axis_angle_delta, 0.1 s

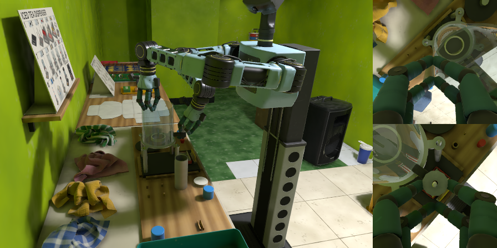R 375 -2 967, 23 -29 -93, -77 -63 0, 29, tips 18 -22 131, 19 23 131, -19 6 126, -19 -6 126. L 541 33 1099, 0 1 -100, -66 -75 -1, 0, tips 18 3 131, 19 -8 132, -19 -6 130, -19 4 130. Base. Camera 640 1082 1484, -21 -89 -40, -97 23 2

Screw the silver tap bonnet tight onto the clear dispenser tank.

right position: 0.1 0.2 0.0; rotation: -0.01 -0.04 -1.00 9.6; gripper: 1.4; thumb: 0.0 1.6 -0.5; index: 0.0 -2.4 -0.9; middle: 0.0 -0.6 -0.3; ring: 0.0 0.6 -0.3
left position: 0.0 0.0 -0.2; rotation: 0.55 0.74 0.38 0.2; thumb: 0.0 -0.4 -0.3; index: 0.0 1.1 -0.4; middle: 0.0 0.6 -0.3; ring: 0.0 -0.7 -0.3
base: 0.0 0.0 0.0
